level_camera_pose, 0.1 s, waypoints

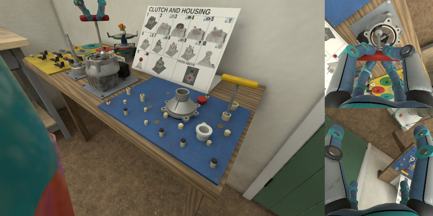R 394 -212 -61, 0 100 0, -68 0 73, 126, tips 0 -73 123, 72 0 123, 0 72 123, -72 0 123. L -208 40 514, -1 100 1, -40 1 -91, 18, tips 0 16 122, 16 0 122, 0 -16 123, -15 0 123. Base. Head 47 37. Camera 1089, 0 61 79, 100 0 0
R598447235500600500432500573126t500500500i500500500m500500500r500500500 L448510379499600501460501409018t500500500i500500500m500500500r500500500 B500500500 E500500

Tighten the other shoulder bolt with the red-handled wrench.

R599447235 L448508379499600502470501405003t501482490i476502485m504527483r523501486 B499500500 E496497
